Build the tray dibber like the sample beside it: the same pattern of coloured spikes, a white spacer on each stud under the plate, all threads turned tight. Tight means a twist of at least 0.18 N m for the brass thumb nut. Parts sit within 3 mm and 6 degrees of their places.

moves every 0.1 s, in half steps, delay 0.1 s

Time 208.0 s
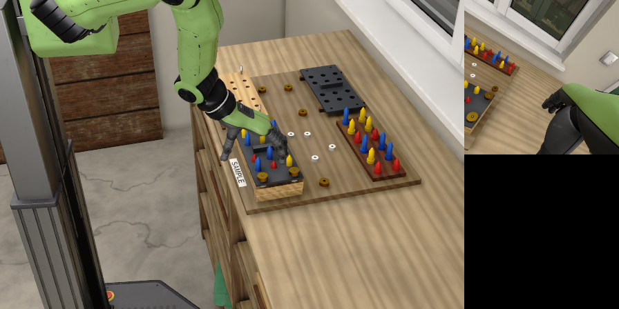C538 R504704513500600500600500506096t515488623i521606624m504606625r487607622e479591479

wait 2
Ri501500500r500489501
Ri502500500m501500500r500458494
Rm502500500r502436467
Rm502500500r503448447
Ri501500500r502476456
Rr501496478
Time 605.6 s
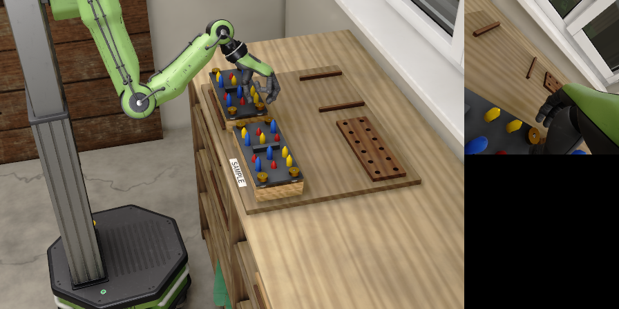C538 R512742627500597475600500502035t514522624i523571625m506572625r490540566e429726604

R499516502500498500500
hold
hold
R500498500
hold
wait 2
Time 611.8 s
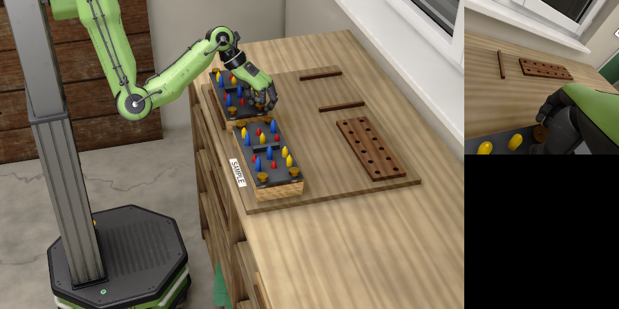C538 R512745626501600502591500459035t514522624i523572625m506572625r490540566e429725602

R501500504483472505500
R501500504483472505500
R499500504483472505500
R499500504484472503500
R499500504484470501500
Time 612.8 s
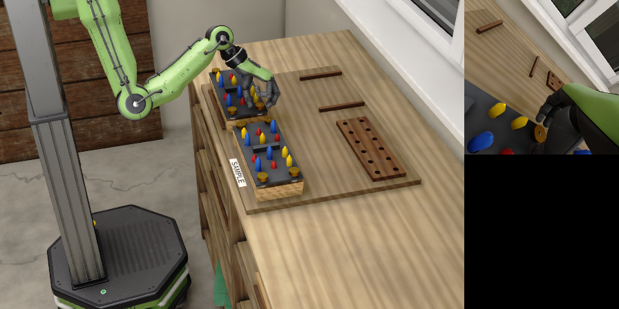C538 R512745627501597475600500504035t514522624i523572625m506572625r490540566e428726604

hold
R498500501t501505500i500497501m500497501
Rm500496501
Rt500505500i500496500m500496500
Rt500504500i500494500m500494500
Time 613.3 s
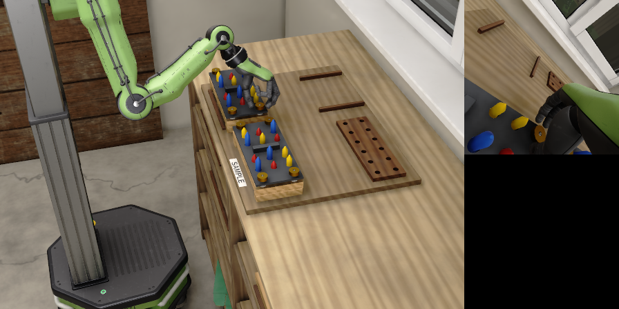C538 R512745627501597475600500504028t515526624i523569626m506569626r490540566e428726604

Rt500504500i500494500m500494500
Rt500504500i500495500m500495500
Rt500499500i500494500m500494500
Ri500494500m500499500
Rt501512497i499494498m499494497r500500499
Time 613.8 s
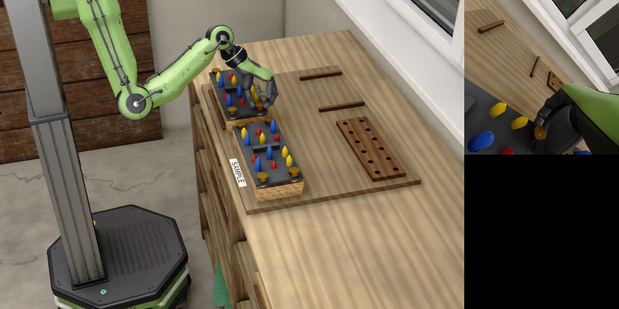C538 R512744627501597475600500504021t515527625i524562626m507563626r490540566e428726604

Rt502526491i498490495m499489494r500500497
R498502499502502499500t504535485i498486493m499485492
R499500498508512500500t503532486i498485494r500500497
R501498498513524500500t503531487m499484493r500500497
R503498497516528499500
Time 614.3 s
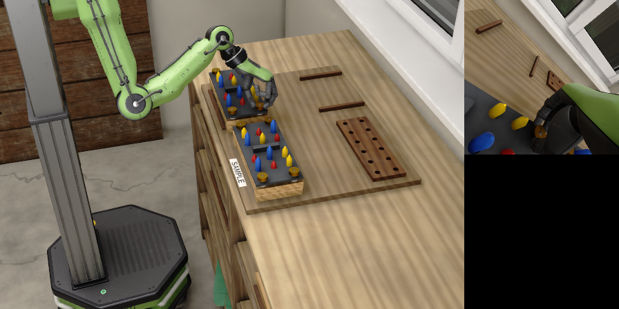C538 R512745627499598480600500495016t515531624i524561625m506563625r490540562e429726604

R503498495516530497500r500500497
R501498496516530497500
R501498496518530497500t506531487i497487495r500501497
R501498496517530495500
R501498496517528493500
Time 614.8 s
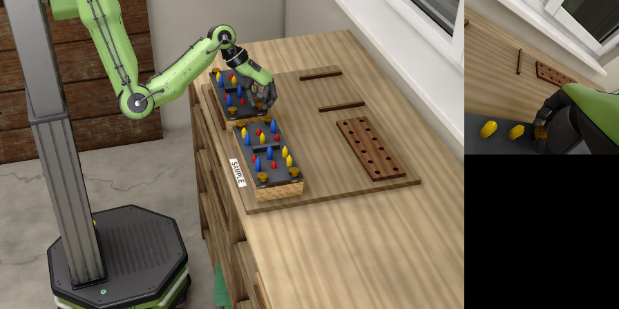C538 R512745627498600495596500471015t511531624i524560625m504562625r490541558e429725603

R500498494517528493500t509531487r500501499
R498498494519528492500
R498500494518528490500t512531487i497487495r500501499
R498500494517528488500
R496500493519526488500
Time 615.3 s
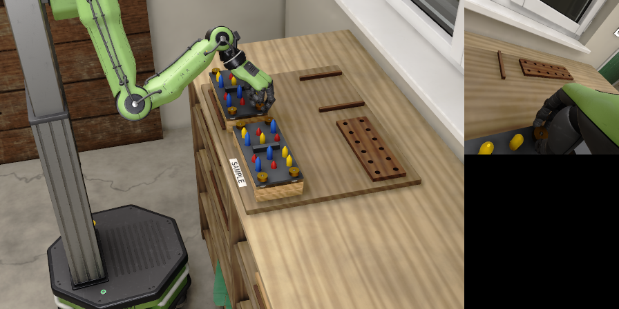C538 R512745627506599510585500448014t508532623i524559625m504562625r490542556e427725600

R496500495519524486500t515531487i496487494r499501499
R498500494512516492500
R499500496
hold
Rt516531487i497485494m501484493
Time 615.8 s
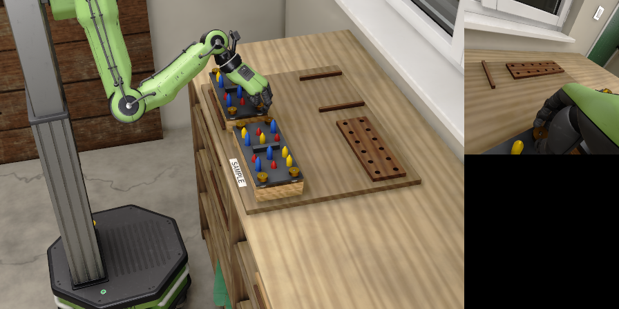C538 R512745626515597519578500437015t509532623i524560625m504562625r489543555e424724597

Rt512524492i498488496m501488495
Rt504508498i499496499m500496499
Rt499499500i499501500m499501500
Rt499498500i499502500m499502500
Rt500497500i499503500m499503500
Rt501497500i500504500m500504500
